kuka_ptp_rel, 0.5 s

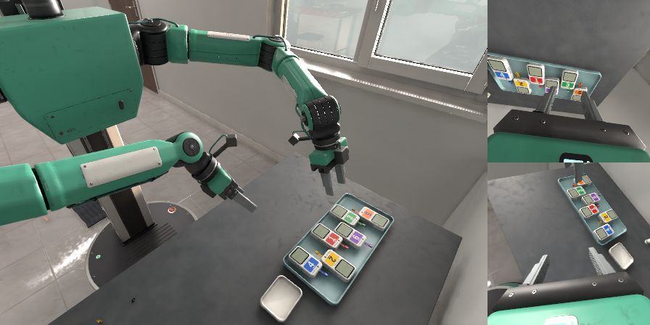R joints 85 9 -103 99 -131 52 32, 580 163 111, 44 47 -77, 89 -36 29, 80. L joints 78 54 -86 88 -113 67 -141, 720 377 108, 39 3 -92, -2 100 3, 51. Torso joints 633. Camera 902 -141 589, -57 53 -63, 70 72 -2

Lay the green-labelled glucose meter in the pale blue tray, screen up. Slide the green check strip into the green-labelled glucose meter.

R: PTP_REL {A1 -0.02, A2 -0.02, A3 -0.01, A4 -0.09, A5 0.05, A6 -0.06, A7 -0.07}
L: PTP_REL {A1 2.62, A2 2.48, A3 1.22, A4 5.57, A5 0.65, A6 4.50, A7 1.82}
L: GRIP(79.9)
